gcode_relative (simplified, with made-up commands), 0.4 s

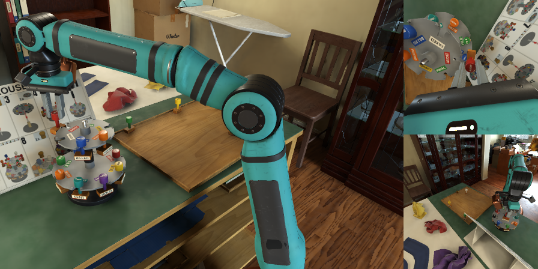R 682 362 1059, 0 0 -100, 70 71 0, 22. Camera -179 600 1523, 62 -58 -53, -65 -76 7

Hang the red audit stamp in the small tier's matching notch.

G91 G1 X-8.5 Y-3.5 Z-5.7 A0.0 B0.0 C0.0 S0.4
